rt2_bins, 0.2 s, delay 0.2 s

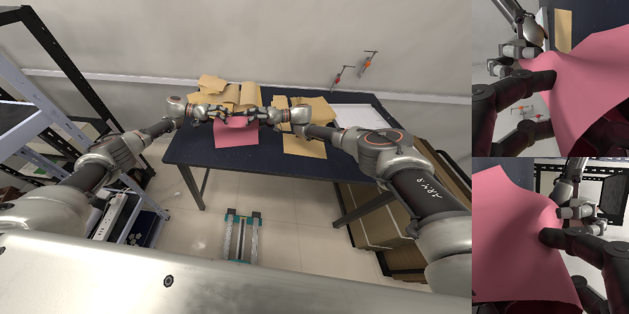R 691 31 864, -12 98 -16, -14 14 98, 26, tips 0 -3 141, 23 0 138, 0 41 147, -23 2 140. L 688 125 861, -2 -98 -19, 13 19 -97, 34, tips 0 11 145, 23 -2 139, 0 -41 147, -23 3 136. Camera 124 10 1319, 61 8 -79, 13 -99 0

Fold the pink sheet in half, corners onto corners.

0 128 128 128 128 128 128 232 128 128 128 128 128 128 128 128 128 128 128 128 128 128 128 128 128 128 90 128 139 128 128 119 130 128 125 128 128 119 131
